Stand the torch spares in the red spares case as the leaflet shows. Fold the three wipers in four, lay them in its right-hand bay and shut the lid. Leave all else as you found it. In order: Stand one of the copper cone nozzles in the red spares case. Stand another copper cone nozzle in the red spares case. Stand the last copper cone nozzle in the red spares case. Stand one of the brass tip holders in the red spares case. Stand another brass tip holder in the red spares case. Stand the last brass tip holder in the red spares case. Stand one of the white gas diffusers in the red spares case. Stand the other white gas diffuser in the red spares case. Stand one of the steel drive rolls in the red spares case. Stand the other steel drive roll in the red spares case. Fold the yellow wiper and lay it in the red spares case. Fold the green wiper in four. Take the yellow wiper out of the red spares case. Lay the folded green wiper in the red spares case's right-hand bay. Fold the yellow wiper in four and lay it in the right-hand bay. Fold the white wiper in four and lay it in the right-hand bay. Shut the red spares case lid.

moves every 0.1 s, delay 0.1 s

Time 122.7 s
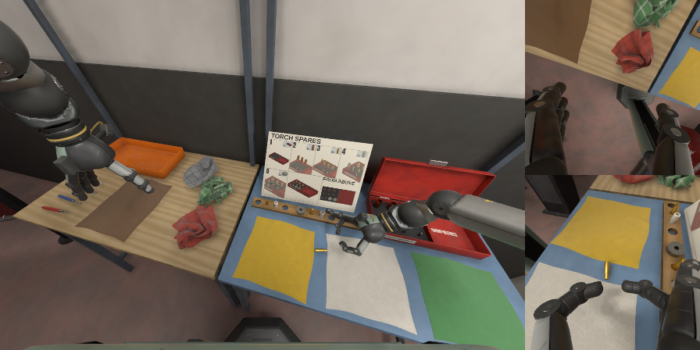C545 R570647324426567498491494599023t500478629i523598634m500520630r477600631e643562259 L410585322500600500600500501126t500576645i523426647m500426647r477426647e374505258 E500545

R514493507
R504497501
R500499498
hold
hold
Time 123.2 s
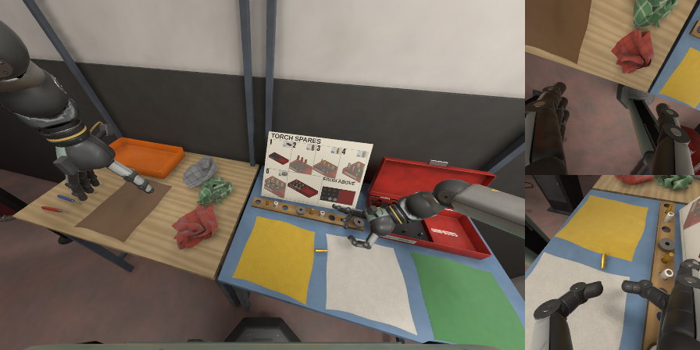C545 R573645325426567496489494599023t500478629i523598634m500520630r477600631e643561261 L410585322500600500600500501126t500576645i523426647m500426647r477426647e374505258 E500545

hold
hold
R499500499
R499500499
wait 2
Rt500498502m500502502
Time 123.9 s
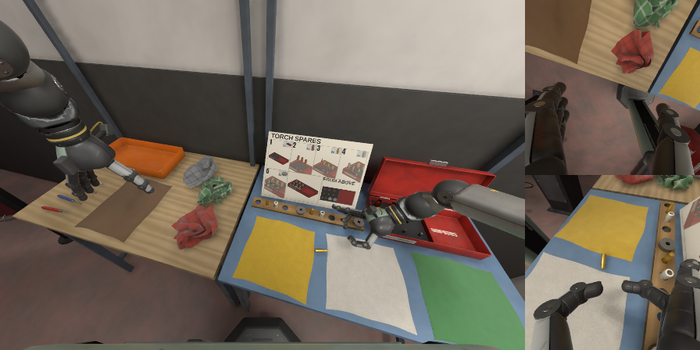C545 R573645325426567496489494599023t500478629i523598634m500520630r477600631e643561261 L410585322500600500600500501126t500576645i523426647m500426647r477426647e374505258 E500545

Rt500490509m500514511
Rt500468518m500533518
Rt500457516m500542515
Rt500456508m500537507
Rt500473501m500522500
Rt500487498m500513498
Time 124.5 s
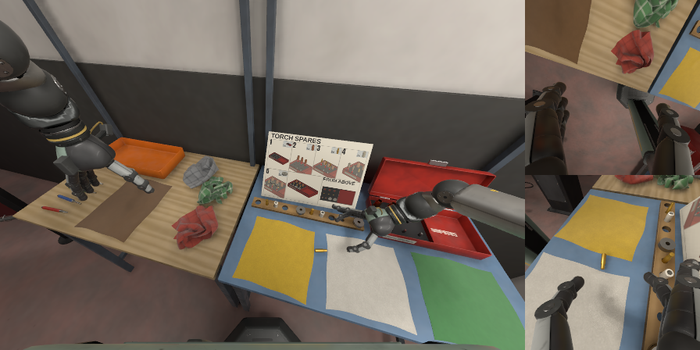C545 R573645325426567496489494599111t500435648i523598634m500564649r477600631e643561261 L410585322500600500600500501126t500576645i523426647m500426647r477426647e374505258 E500545

Rt500494498m500507498
Rt500495498m500505499
B500500495
Rt500498499 B500500482
B500500470
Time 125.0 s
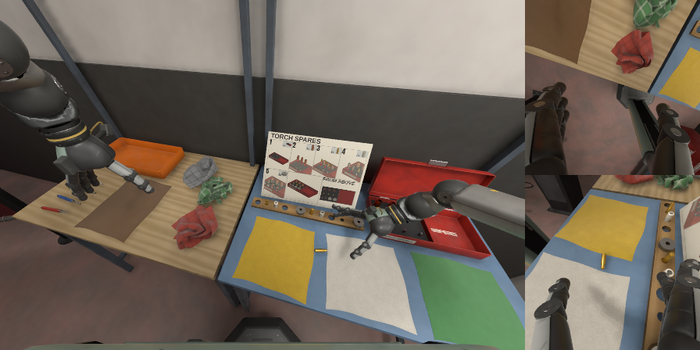C545 R573645325426567496489494599126t500425645i523598634m500574647r477600631e644561259 L410585322500600500600500501126t500576645i523426647m500426647r477426647e374505260 E500545

B500500468
B500500479
Rt500499500
hold
hold
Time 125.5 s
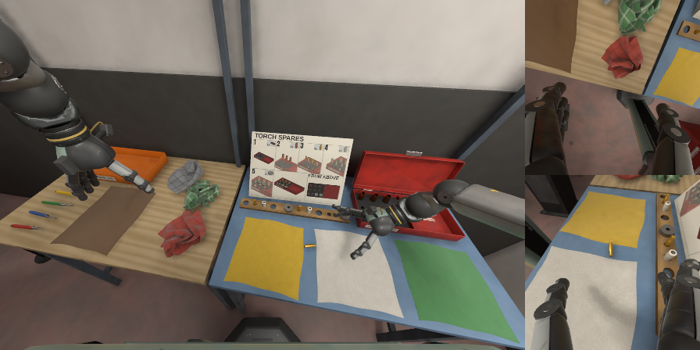C545 R573645325426567496489494599126t500424645i523598634m500574647r477600631e642561261 L410585322500600500600500501126t500576645i523426647m500426647r477426647e373505258 E500545

hold
hold
hold
hold
Li500495498r500495498
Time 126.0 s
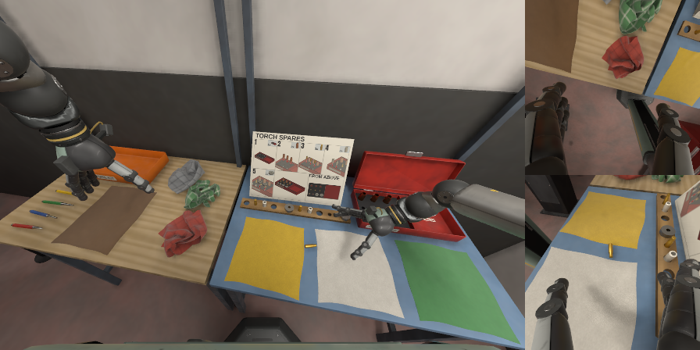C545 R573645325426567496489494599126t500424645i523598634m500574647r477600631e643561261 L410585322500600500600500501126t500576645i523426647m500426647r477426647e373505258 E500545

Li500485492r500485492
Li500483491r500483491
Li500477486r500477486
hold
Li500489491r500489491
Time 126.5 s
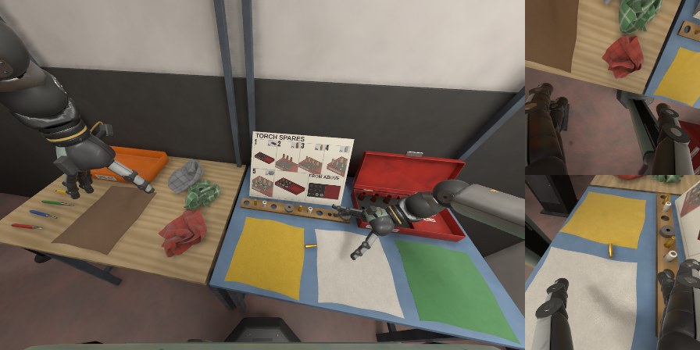C545 R573645325426567496489494599126t500424645i523598634m500574647r477600631e643561261 L410585322500600500600500501126t500576645i523404635m500426647r477404635e374505258 E500545

hold
Li500496497r500496497
L500500499t500498500i500497497m500502500r500497497
L504501499500498500500t500494500m500506500
L508503499500496500500t500491500m500509500
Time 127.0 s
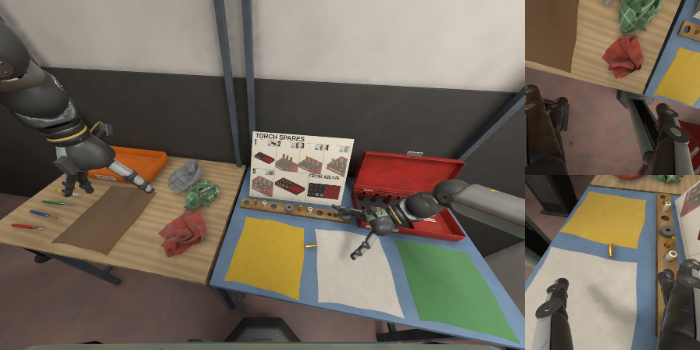C545 R573645325426567496489494599126t500424645i523598634m500574647r477600631e643561261 L410585322500600500600500501126t500575645i523399630m500427647r477399630e374505259 E500545

L512505499500495500500t500490500i500499499m500510500r500499499
L515506499500494500500t500490500m500510500
L519508499500493500500t500491500m500511500
L522509499501492500500t500493500m500511500
L524511499501490499500t500494500m500511500
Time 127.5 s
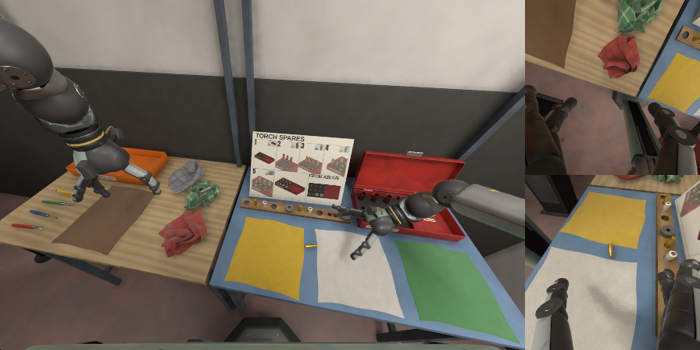C545 R573645325426567496489494599126t500424645i523598634m500574647r477600631e643561261 L419589322500600500599500513100t500561646i523398629m500443647r477398629e376504264 E500545

L528512499500488499500t500494500m500511500
L531514499500487500500t500493499m500511496e511502524
L534515500500487500500t500492499m500511491e513503527
L537516500500485499500t500492499m500511487
L539516499501484499500t500492498m500510487
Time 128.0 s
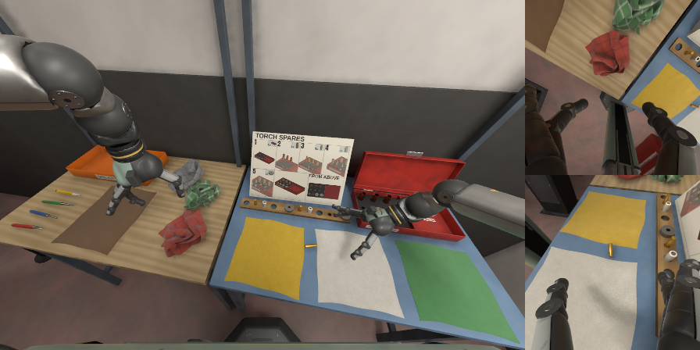C545 R573645325426567496489494599126t500424645i523598634m500574647r477600631e643561261 L436596323499600499593501536074t500552645i523398629m500461641r477398629e383505277 E500545

L540516499501484499500t500491495m500510491
L540517499501484499500t500491492m500510496
L539517499500484499500t500490489m500511499e530500528
L539517500500484499500t500490488m500505500
L539517500501484499500t500490491m500505500
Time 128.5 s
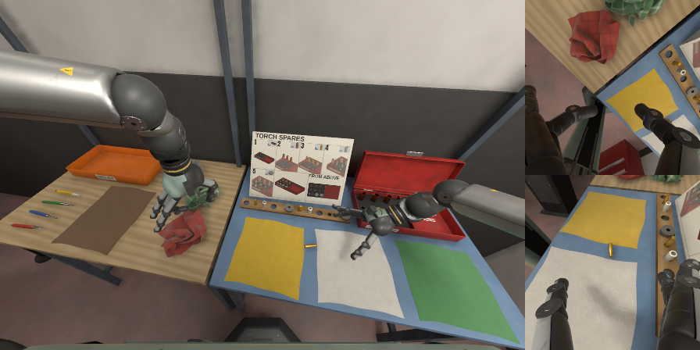C545 R573645325426567496489494599126t500424645i523598634m500574647r477600631e643561260 L458605323500600500578501563044t500538636i523398629m500476631r477398629e399505292 E500545

L539517499501484499500t500491495
L539517499500484499500t500493498
L539517499500483500500t500494500
L539517499500483500500t500493500e539509521
L538517499501484499500t500496500i500500501m500503499r500500501
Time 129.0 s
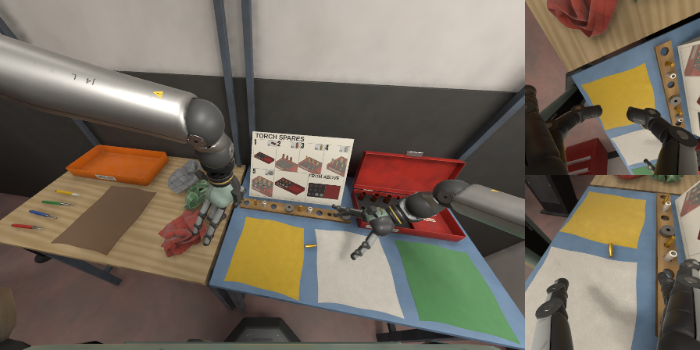C545 R573645325426567496489494599126t500424645i523598634m500574647r477600631e643561260 L480615323499600499554501584030t500527629i523398629m500479631r477398629e419510306 E500545

L538516499501485499500t500494498i500504504m500509496r500504504
L538516499501484499500t500499500i500500501m500500501r500500501
L539517500500484499500t500499499m500502499
L539517499500484499500t500500501i500498498m500495502r500498498
L539517499501484500500i500498498r500498498
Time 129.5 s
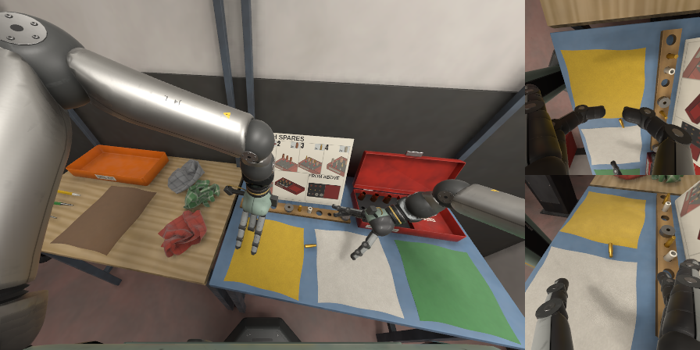C545 R573645325426567496489494599126t500424645i523598634m500574647r477600631e643561260 L501625324500600499526501596022t500522628i523399631m500483630r477399631e439519315 E500545

L538516499501484500500i500498498m500497501r500498498e540517506
L534515499500484499500i500497497r500497497e534517504
L529515499500484499500e530517502
L527516498501486499500e529518501
L526517498501490500500
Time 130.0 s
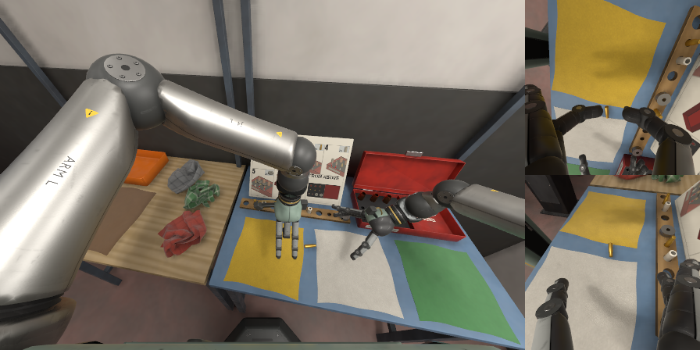C545 R573645325426567496489494599126t500424645i523598634m500574647r477600631e642561260 L521634324500600499496501600025t500522629i523399631m500480630r477399631e457528317 E500545

L526520497
L526524497
L523524497501500499500
L519523496
L515521496
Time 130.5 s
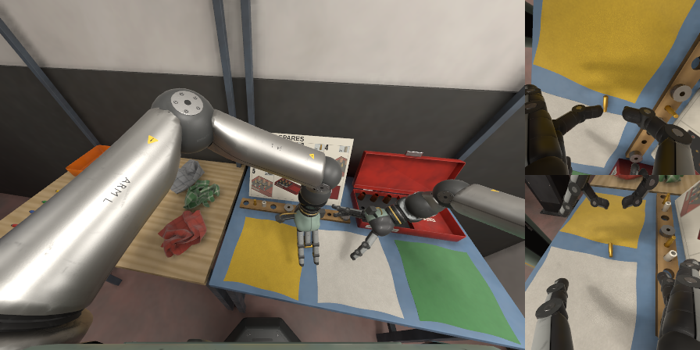C545 R573645325426567496489494599126t500424645i523598634m500574647r477600631e642561260 L535647323499600500489500599025t500522629i523399631m500480630r477399631e471539315 E500545

L513518496e515520497
L511516497e510523499
L509514497
L506510498
L505507498
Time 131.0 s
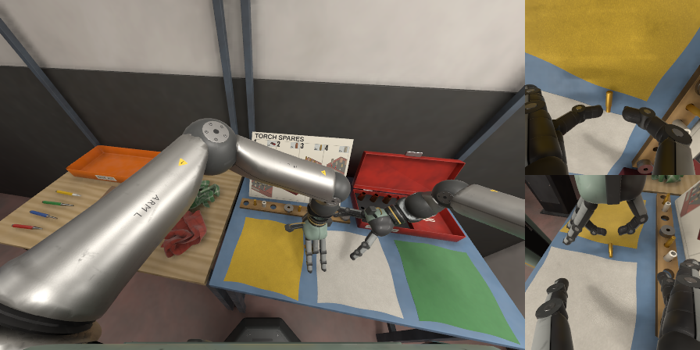C545 R573646325426567496489494599126t500424645i523598634m500574647r477601631e642561260 L541657322500600500489500599025t500522629i523399631m500480630r477399631e478549314 E500545

L502503498
hold
hold
hold
hold
hold
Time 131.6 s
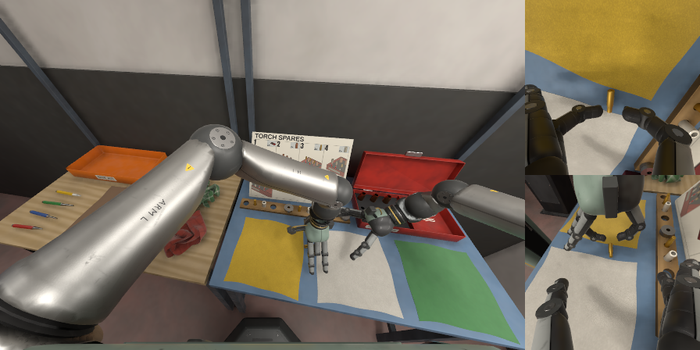C545 R573646325426567496489494599126t500424645i523598634m500574647r477601631e642561260 L543658322500600500489500599025t500522629i523399631m500480630r477399631e479550314 E500545

L498499499
hold
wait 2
L499501499499500500500
L499504498e500511501
L499506497498500499500e498513501
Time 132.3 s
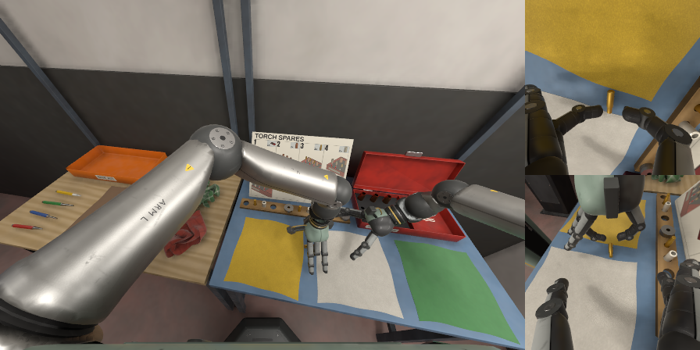C545 R573645325426567496489494599126t500424645i523598634m500574647r477601631e642561260 L542659322500600499489501599025t500522629i523399631m500480630r477399631e478551314 E500545

L499507497e499513502
L499508498499499500500
L499509498499500500500
L499509499
L499508499
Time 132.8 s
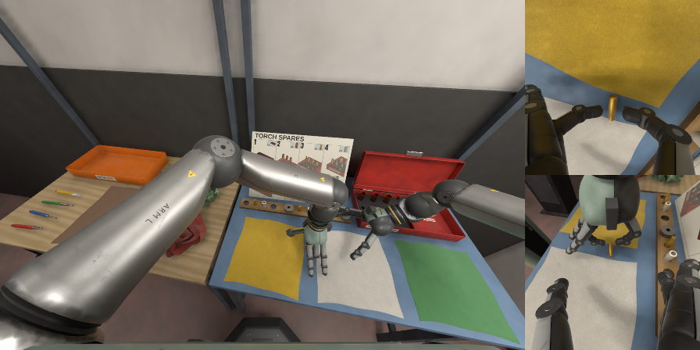C545 R573645325426567496489494599126t500424645i523598634m500574647r477601631e642561260 L542664321500600496489504599025t500522629i523399631m500480630r477399631e478556314 E500545

L499506499
L499504499
L499502499
hold
hold
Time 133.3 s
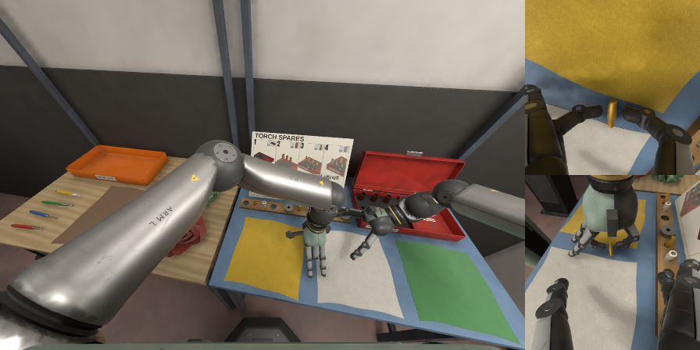C545 R573645325426567496489494599126t500424645i523598634m500574647r477601631e642561260 L542666321500600497489503599025t500522629i523399631m500480630r477399631e478558314 E500545

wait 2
L499501499
L499502499
L499502498
L500502499
L500502499
L499502499
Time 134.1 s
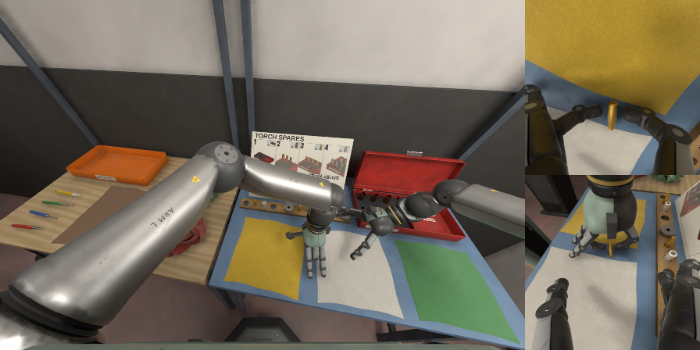C545 R573645325426567496489494599126t500424645i523598634m500574647r477601631e642561260 L543668321500600497489503599025t500522629i523399631m500480630r477399631e479559313 E500545

L499502498
L499499499
hold
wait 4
L498499498
hold
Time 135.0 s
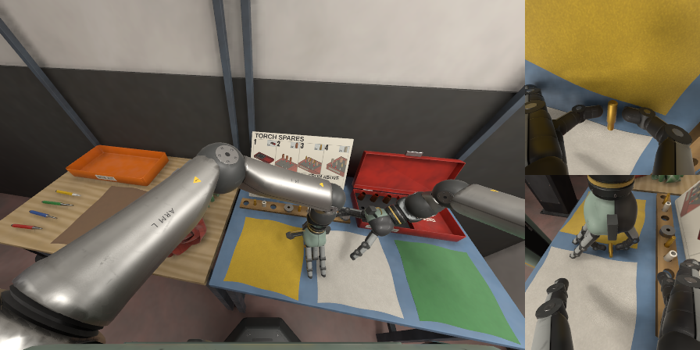C545 R573645325426567496489494599126t500424645i523598634m500574647r477601631e642561260 L543668321500600497489503599024t500522629i523399631m500480630r477399631e479559313 E500545

L499500499t500501501
hold
hold
L499501499
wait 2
Lt500498501i500498498m500502500r500498498
L499500498t500496500m500505500
hold
Lt500496500m500505500
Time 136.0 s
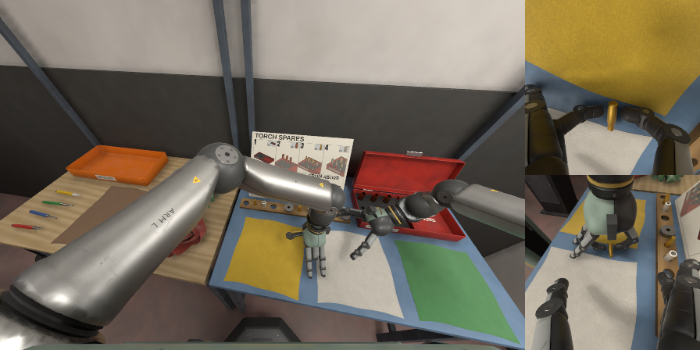C545 R573645325426567496489494599126t500424645i523598634m500574647r477601631e642561260 L543668321500600497489503599018t500519628i523400632m500483630r477400632e479559313 E500545

Lm500505500
Lt500497501m500505500
Lt500497501m500505500
Lt500497500m500505500
L499500499t500501500m500501499
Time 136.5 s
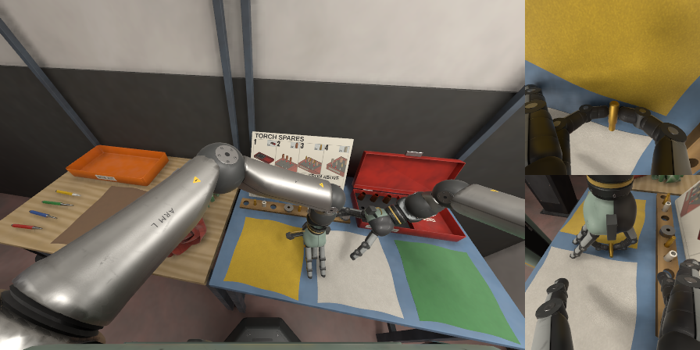C545 R573645325426567496489494599126t500424645i523598634m500574647r477601631e642561260 L543668321500600497489503599010t500516629i523400632m500489631r477400632e479559314 E500545

Lt500499499i500499499m500503498r500499499
Lt500498498i500502502m500506496r500502502
Li500506505r500506505
Lt500497499i500507505m500506497r500507506
L499500499500499500500i500507505r500508506
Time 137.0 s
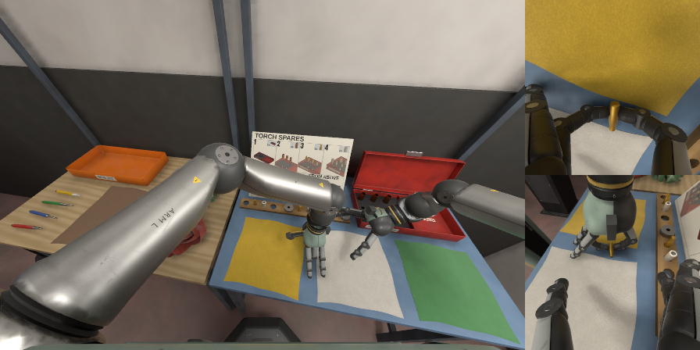C545 R573645325426567496489494599126t500424645i523598634m500574647r477601630e642561260 L543668321501600496489504599008t500516628i523404635m500490630r477402633e479559314 E500545

Li500506505m500506497r500508506
Lt500496499i500507505
L499500501
hold
hold
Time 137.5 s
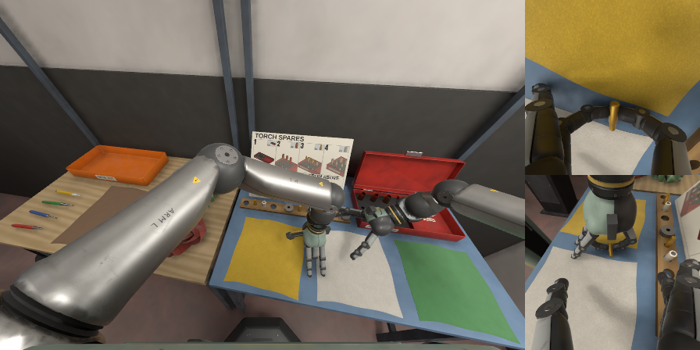C545 R573645325426567496489494599126t500424645i523598634m500574647r477601630e642561261 L543667321501600495489506599008t500516629i523409638m500490630r477406636e479559314 E500545

Li500503502r500506504
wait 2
L499498500501500500500r500506504
L498496501502500500500
Rr500502498 L498495501r500506504
L499493500
L499493499
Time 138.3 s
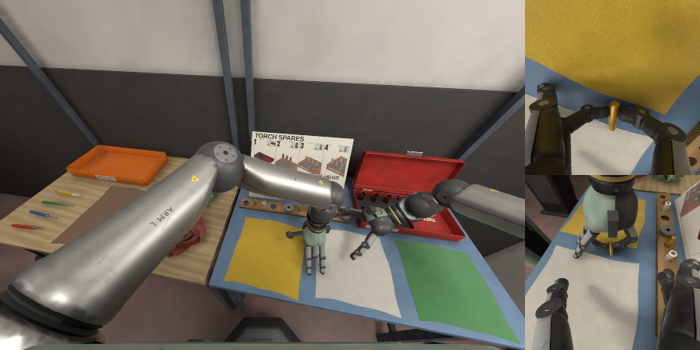C545 R573645325426567496489494599126t500424645i523598634m500574647r477601630e642561260 L543666321501600495489505599008t500516629i523413641m500490630r477412640e478558314 E500545

L499494499
L499496499
hold
hold
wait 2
L498494499
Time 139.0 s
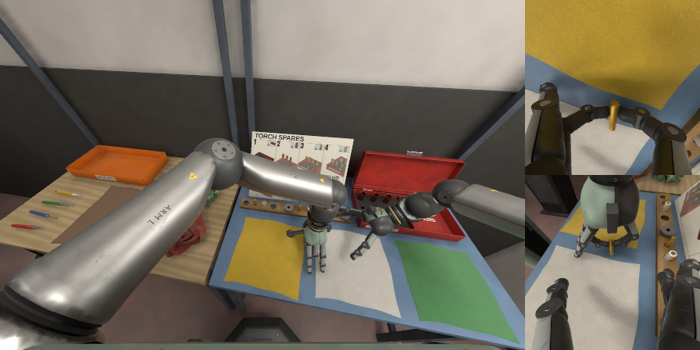C545 R573645325426567496489494599126t500424645i523598634m500574647r477601631e642561260 L543664321501600496489504599008t500516629i523414642m500490630r477414642e478557314 E500545

L497489499
L497489500501500498500
L497492500501500496500
L497496499500500493500
L497497499501500491500
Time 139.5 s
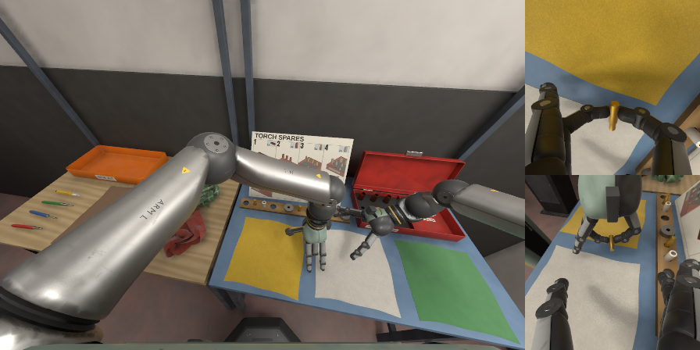C545 R573645325426567496489494599126t500424645i523598634m500574647r477601631e642561260 L542660322505600497489503599008t500516629i523414642m500490630r477414642e472555317 E500545

L497497499501500490500
L497497499501500490500
L497498499501500489500
L498498499501500489500
L497498499501500489500
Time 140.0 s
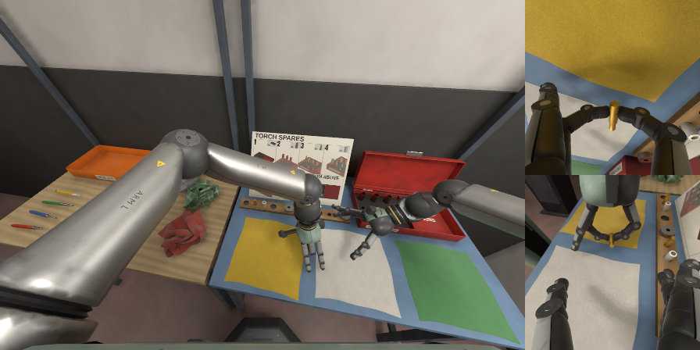C545 R573645325426567496489494599126t500424645i523598634m500574647r477601631e642561260 L541659322524597499489503599008t500515629i523414642m500490630r477414642e456557321 E500545

L497498499501501489500
L497497500501501489500
L497497500501500489500
L497498499501500489500
L497499499501500490500
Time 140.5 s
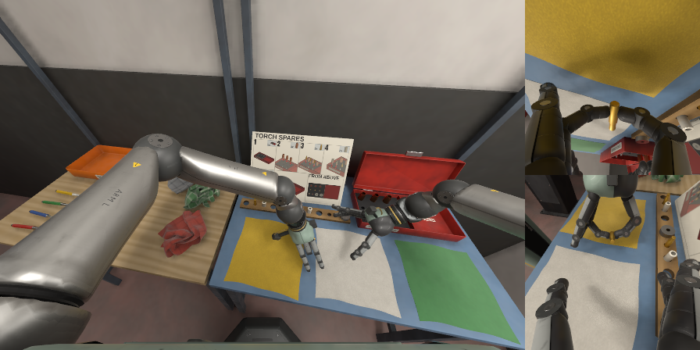C545 R573645325426567496489494599126t500424645i523598634m500574647r477601631e642561260 L541658322543590501490503599008t500515629i523414642m500490630r477414642e441562322 E500545

L497498500501500490500
L497498499501500489500e477511497
L497498499501500489500
L497499499501500490500
L497499499501500492500
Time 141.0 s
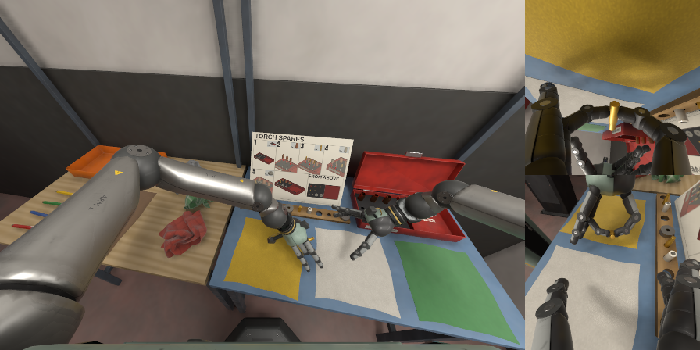C545 R573646325426567496489494599126t500424645i523598634m500574647r477601631e642562260 L540658322559580503491503600008t500516629i523414642m500490630r477414642e428568320 E500545

L498499500501500494500
L499499500501500495500
L499499499500500496500
hold
hold
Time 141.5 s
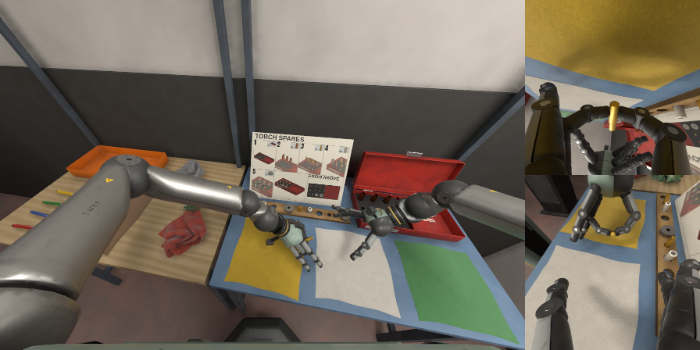C545 R573646325426567496489494599126t500424645i523598634m500574647r477601630e642561260 L540657322567574504491503600008t500515629i523414642m500490630r477414642e424571319 E500545

hold
R497499499t500504500m500496500r500501499
R495498499t500507500m500493500
R493497499500501500500t500510500m500490500
R491497498t500511500m500490500
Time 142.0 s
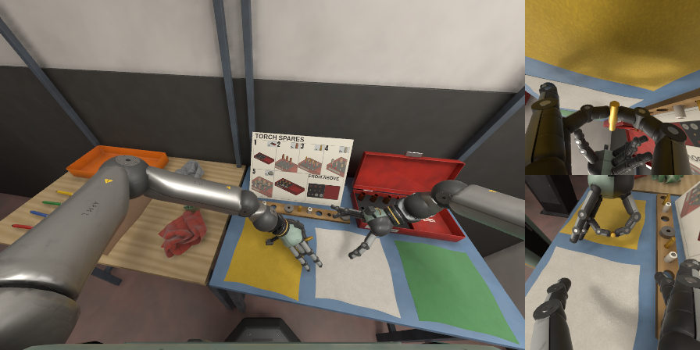C545 R571645325426567496490494599119t500430645i523598634m500567647r477601631e642562260 L540657322567574504491503600008t500515629i523414642m500490630r477414642e424571319 E500545

R489497498501501500500t500510500m500489500r500502498
R488497498501502500500t500508499m500489499
R488497498t500506499m500490499
R487496499501501500500t500506500m500490500
R487496499501502500500t500506500m500490500
